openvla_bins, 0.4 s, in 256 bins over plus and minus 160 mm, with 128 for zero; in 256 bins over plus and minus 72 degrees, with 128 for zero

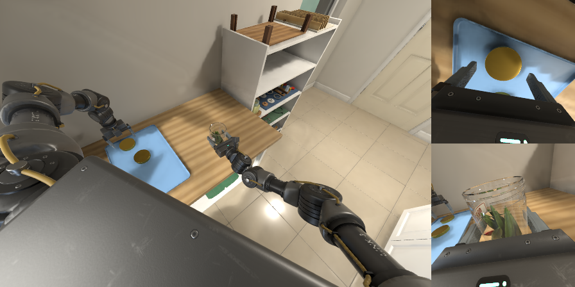R 5 -44 760, -53 -65 54, 85 -43 32, 82. L -539 -20 844, 0 59 80, 71 -56 41, 109. Base. Head 26 53. Camera 723, 0 -59 -80

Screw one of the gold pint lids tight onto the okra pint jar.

128 128 128 128 128 128 162 128 136 139 128 130 131 252 128 128 128 128 128
